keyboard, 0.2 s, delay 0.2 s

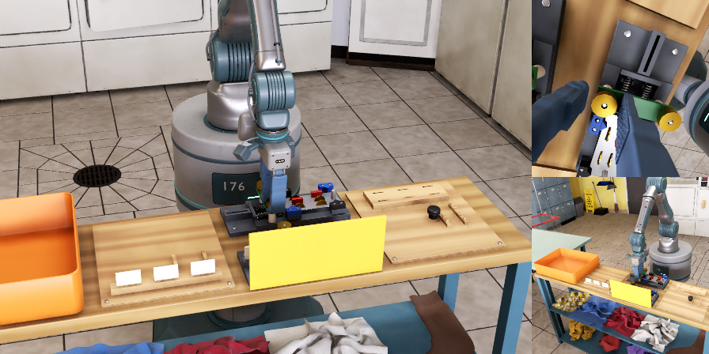R 10 857 1460, -2 100 7, -27 -7 96, 38. Base. Camera 1725, 0 48 87, 100 0 0

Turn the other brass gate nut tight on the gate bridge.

> a2 s6 q24
